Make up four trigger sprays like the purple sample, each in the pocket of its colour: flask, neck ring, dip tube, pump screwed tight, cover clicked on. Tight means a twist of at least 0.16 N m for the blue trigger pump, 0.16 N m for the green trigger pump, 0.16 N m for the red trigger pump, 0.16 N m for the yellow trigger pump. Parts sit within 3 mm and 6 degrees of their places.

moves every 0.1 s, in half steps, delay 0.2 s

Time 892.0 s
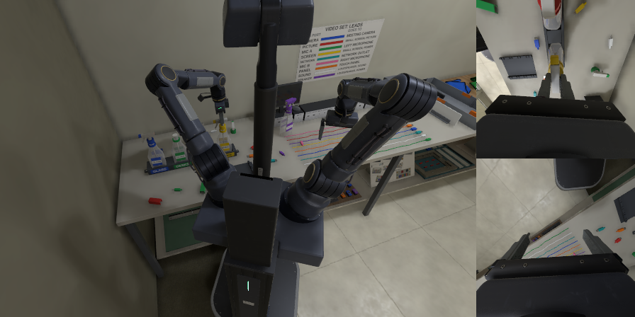C542 R596659451500600500403500524110e595569379 L474678519504600500489500599017e429591459

L501502496498508499513
hold
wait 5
L500500500
L499500502500504500500
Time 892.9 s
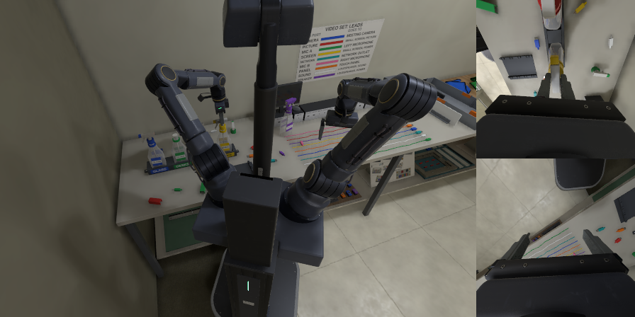C542 R596659451500600500403500524110e595569379 L474679518504600500490500599025e429591459

hold
hold
L500484497
L497466497500498500511
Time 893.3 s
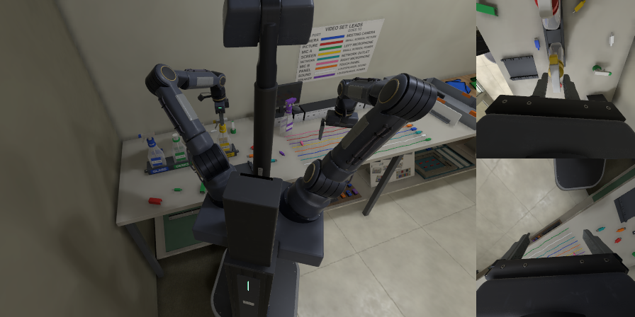C542 R596659451500600500403500524110e595569379 L474678518504600500493501600030e429592460

L483450498500490500500
L462448501500482500500
L428462504500470500500e487484463
L398486505499458502500e482490463
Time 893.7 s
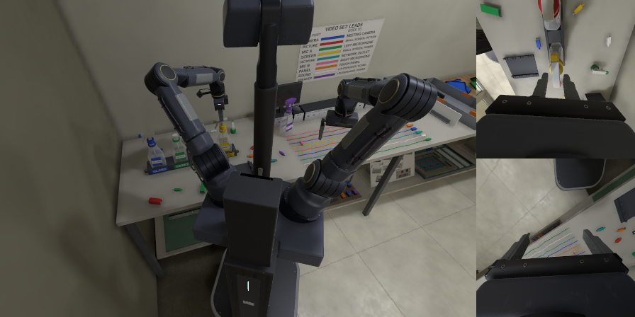C542 R596659451500600500403500524110e595569379 L472672518504600500490501599030e429589456

L385504504499444502500e483492467
L393512505500436500500e487494475
L395516505500428503500e489498482
L404516504500424503500
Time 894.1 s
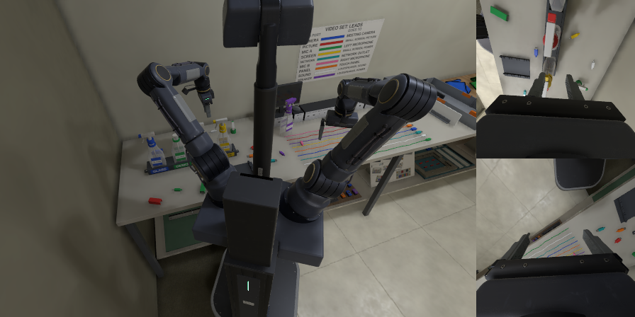C542 R596659451500600500403500524110e595570379 L453667520504600501461501592041e426586449

L412516504499420502500
L419514502499422502500
L424514503499418502500
L426514503500418500500
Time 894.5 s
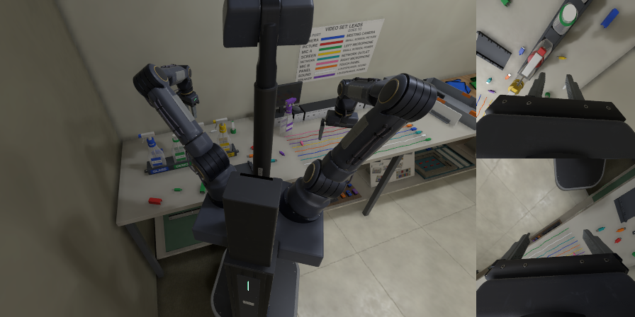C542 R596659451500600500403500524110e595569379 L433670521502600502418501557041e424586446

L431516504500418500500
L432516502499418502500
L432518502499418502500e488516511
L435522502500418500500e484520513
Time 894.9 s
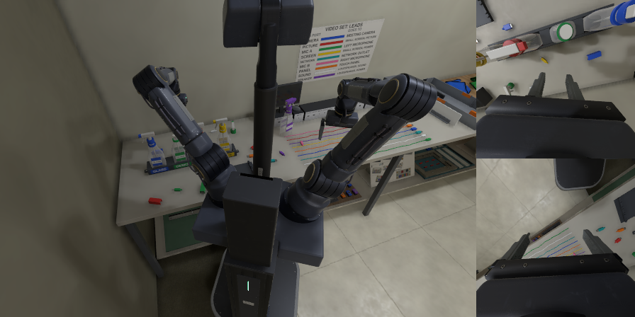C542 R596659451500600500403500524110e595569379 L416673522501600502400501499041e423588448

L433526501500418500500
L435528502500418500500
L435536502500418500500
L432542502500418500500
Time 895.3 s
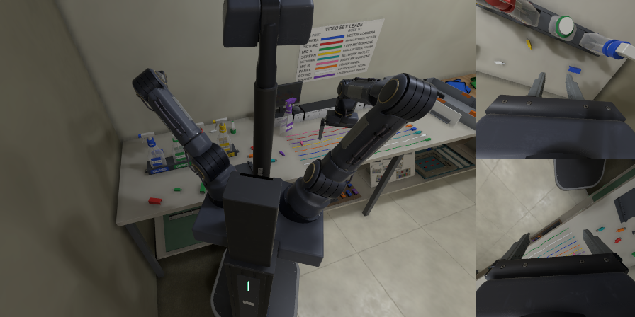C542 R596659451500600500403500524110e595569379 L402678523500600501419501441041e420592451

L432552502500420500500
L435562502500422500500
L438578502500426500500
L443590501500432500500e472568529
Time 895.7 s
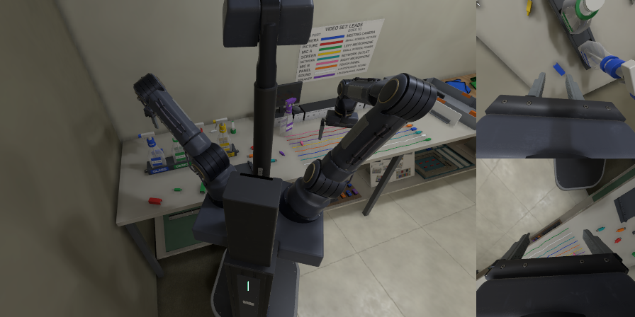C542 R596659451500600500403500524110e595569379 L387686523500600501467501406041e417599457

L456600502502442501500e472570523
L466608500502450501500e479570524
L480600501502462501500
L490584499502474501500
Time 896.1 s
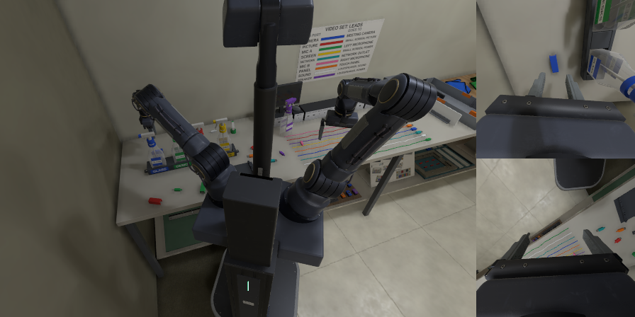C542 R596659451500600500403500524110e595569379 L375705524500600500517500401041e412613463

L498560499500486500500
L500536497500496500500
L500516500
hold
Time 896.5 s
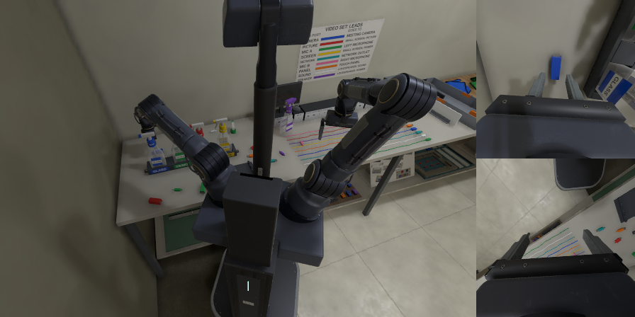C542 R596659451500600500403500524110e595569379 L373723524500600500537500407041e410625467

hold
hold
hold
L503514500
L506528500
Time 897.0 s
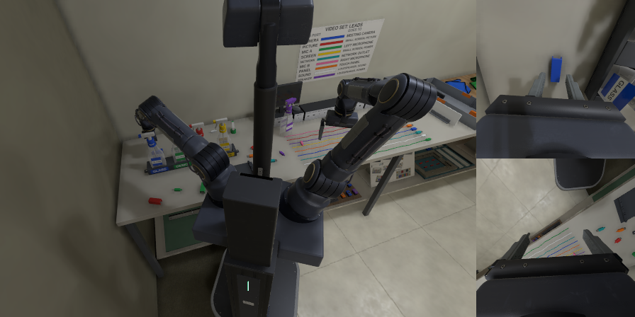C542 R596659451500600500403500524110e595569379 L373725524500600500537500407041e410626468

L503540500
L501544498500500500485
L500536497
L501522498
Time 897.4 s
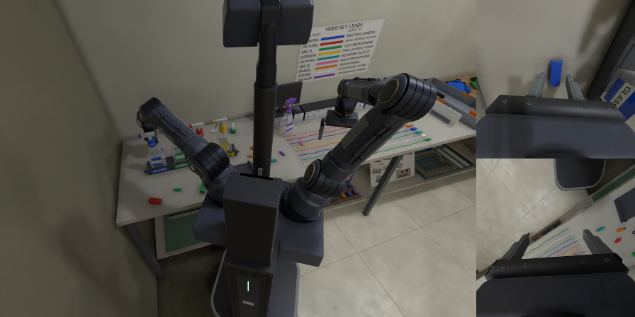C542 R596659451500600500403500524110e595569379 L373730524500600500537500407041e409630469

L500510500
hold
hold
L501500498500500500487
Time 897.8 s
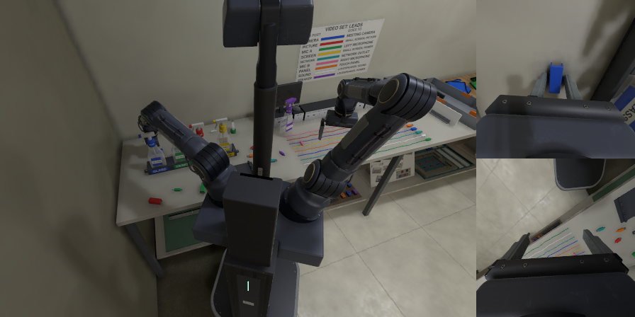C542 R596659451500600500403500524110e595569379 L373735524500600500537500407028e409634470

hold
hold
hold
hold
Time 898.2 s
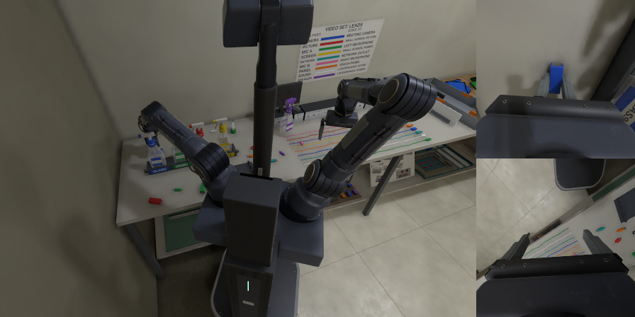C542 R596659451500600500403500524110e595569379 L373735524500600500537500407022e409634470

hold
L500486497
L500466497
L504434490
L507408480500502500500
L511392469500504500500e507406458
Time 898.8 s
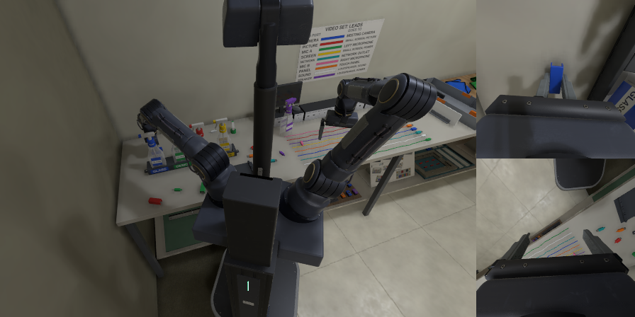C542 R596659451500600500403500524110e595569379 L373730524500600500537500407022e409631469

L514390465500506500500
L513386461500508500500
L514386462498510499500
L514384462498510499500
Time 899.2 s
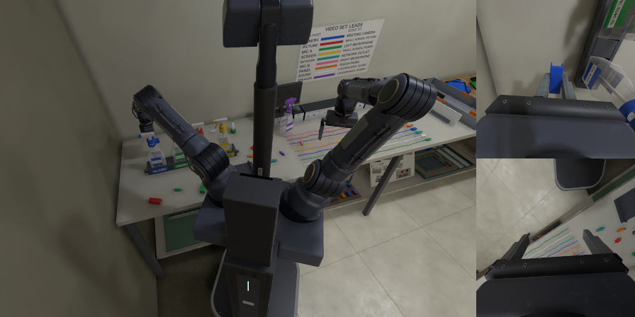C542 R596659451500600500403500524110e595569379 L375707518499600501534501406022e411612461

L514386462498510499500
L513390464500508497500
L513392464500506497500
L512410468498504499500
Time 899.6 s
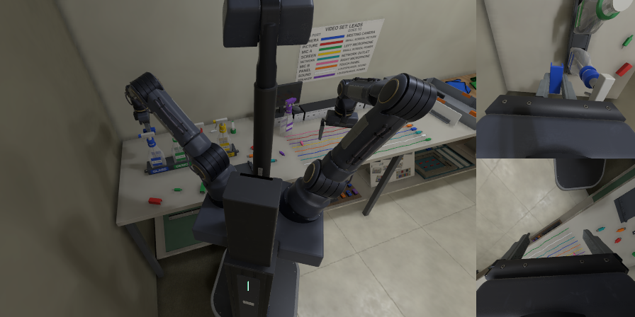C542 R596659451500600500403500524110e595569379 L378682510500600501527501404022e417595451

L511430472
L508468475500502500500e509480474
L506498481
L504516490
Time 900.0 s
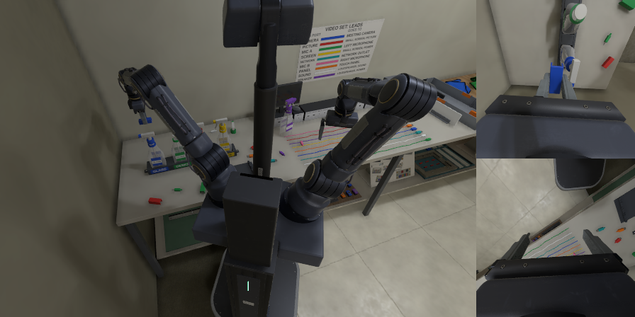C542 R596659451500600500403500524110e595569379 L380664503500600501525500403022e423585442

L503520497
L498516499
L498508499
hold
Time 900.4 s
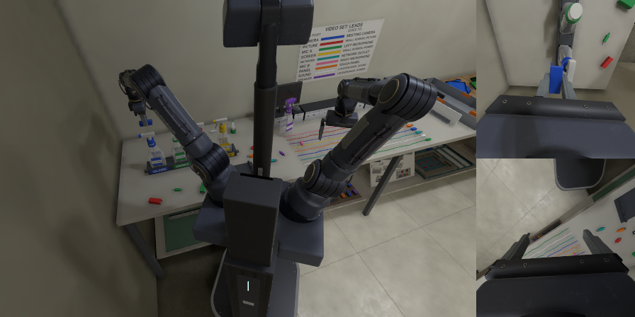C542 R596659451500600500403500524110e595569379 L381667502500600500524500403022e423584440

L501502498
hold
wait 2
L506508481489500498500
L510514464476498495500
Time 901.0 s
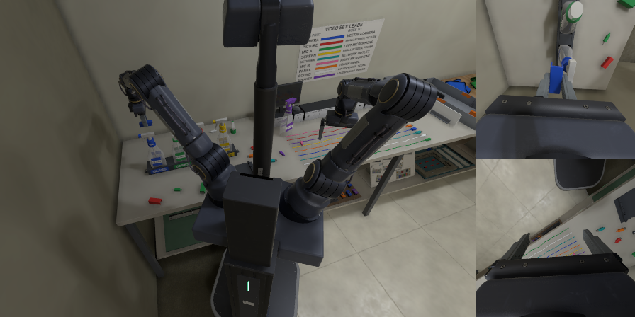C542 R596659451500600500403500524110e595569379 L381668502500600501524500403022e423584440

L510514461471498494500
L508514467474500493500
L504514480480500496500
L502514491487500497500
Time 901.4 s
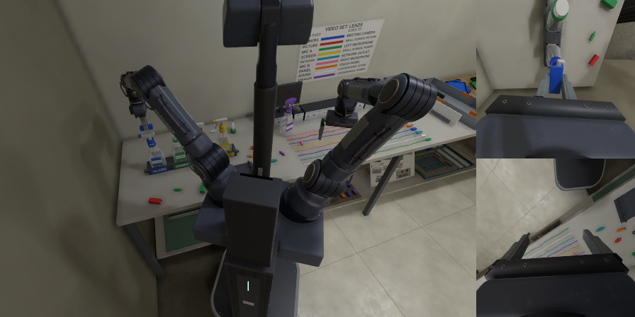C542 R596659451500600500403500524110e595569379 L383670495504599484525484404022e422586443

L503514497
L503514497
L501510496500500500500
L501504493502500501500
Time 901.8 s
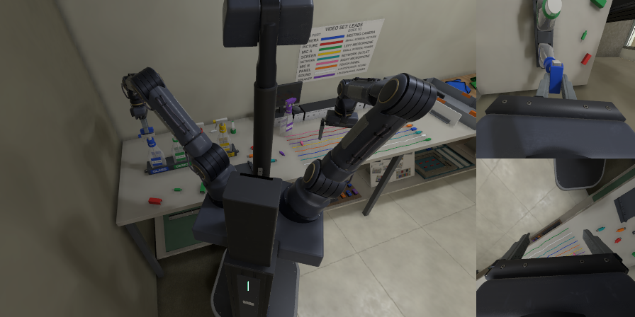C542 R596659451500600500403500524110e595569379 L383673493506597477524476406022e421589446

L501504493511500502500
L502506494522500506500
L503508497526500507500
L500508500526500507500
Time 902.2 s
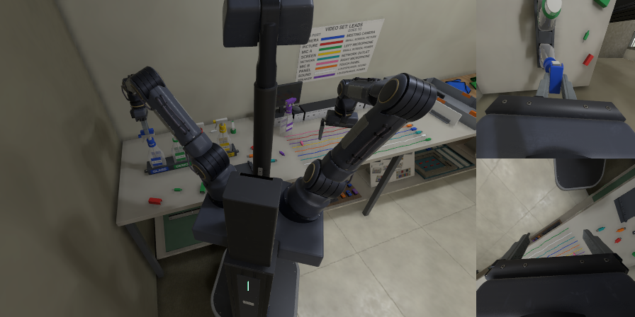C542 R596659451500600500403500524110e595569379 L383674492505598482524481405022e421587444

L499508502519500506500
L500506500513500503500
hold
hold
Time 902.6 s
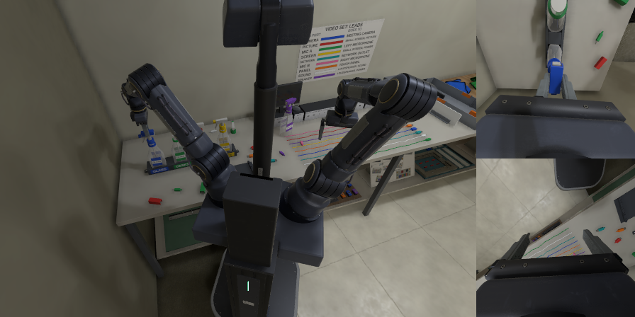C542 R596659451500600500403500524110e595569379 L383675493500600498525498403022e424582438

hold
L500510500502500501500
L500518500
L500522497500500500500
L501520498
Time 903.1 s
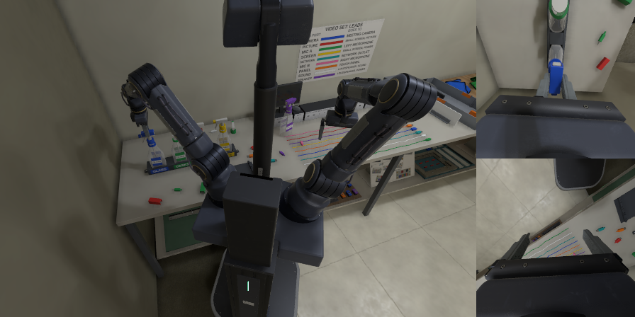C542 R596659451500600500403500524110e595569379 L383676493500600500525500403022e424582437

L501524498
L501526498
L501526498
hold
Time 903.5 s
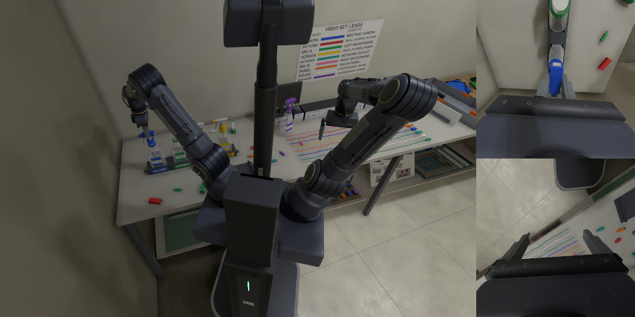C542 R596659451500600500403500524110e595569379 L383677493499600500525500403022e424582437

hold
L503510497
L503496497
L501492498
L500492500
hold
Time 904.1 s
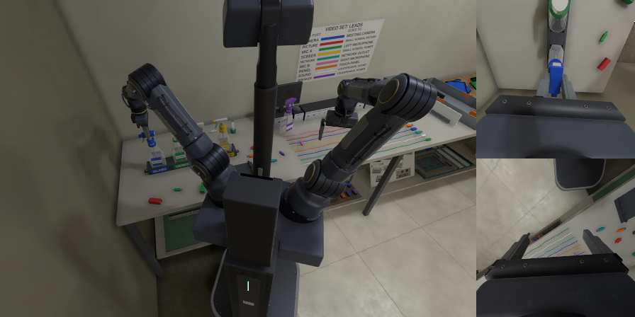C542 R596659451500600500403500524110e595570379 L383677493500600500525500403022e424582437

hold
L500500497
hold
L501500498
hold
L501502498
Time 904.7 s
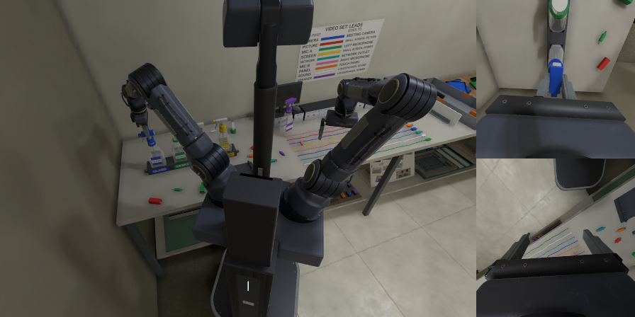C542 R596659451500600500403500524110e595569379 L383676493500600500525500403022e425581437

L501508498
L501510498
hold
L498504499500500500514
hold
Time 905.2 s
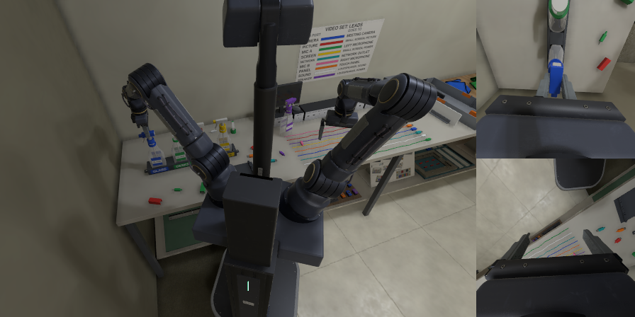C542 R596659451500600500403500524110e595569379 L383677493500600500525500403022e425582437

hold
L501502498
hold
hold
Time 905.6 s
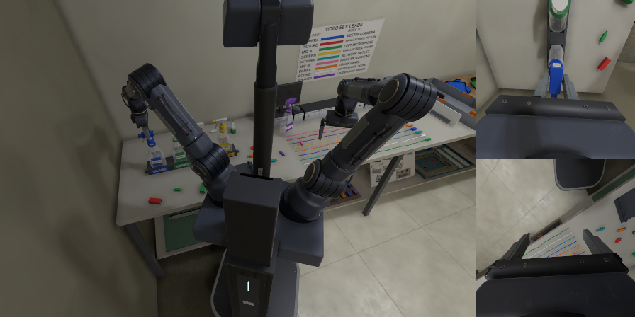C542 R596659451500600500403500524110e595569379 L383677493500600500525500403035e424582437

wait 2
L501484498
L503464497
L514446483
L533440465500502500500
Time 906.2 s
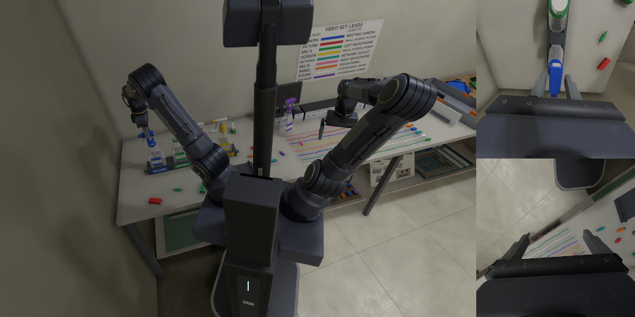C542 R596659451500600500403500524110e595569379 L383676492500600500525500403036e425581437

L558444439500504500500
L575462422500506500500
L583476413498508499500
L584484412500508497500
